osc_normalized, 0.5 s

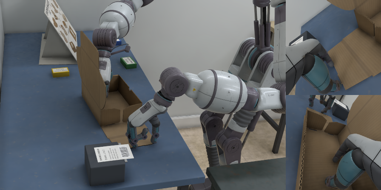R 685 86 23, 0 0 -100, 39 92 0, 31, tips 21 20 154, 22 90 155, 9 54 93. L 612 415 25, -14 2 -99, -99 -5 14, 30, tips 22 -23 153, 22 -92 154, 9 -54 93. Base. Camera 1015 1541 877, -28 -83 -49, -95 29 6

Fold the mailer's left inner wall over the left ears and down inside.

[0.000, 0.000, 0.000, 0.000, 0.000, 0.000, 0.42, -0.007, 0.017, -0.010, -0.003, 0.020, -0.006, 0.000, 0.000, 0.000, 0.004, -0.021, 0.124, -0.104, -0.011, 0.006, 0.48, 0.000, 0.000, 0.000, 0.000, -0.007, 0.004, 0.000, 0.000, 0.000, 0.000, 0.000, 0.000]
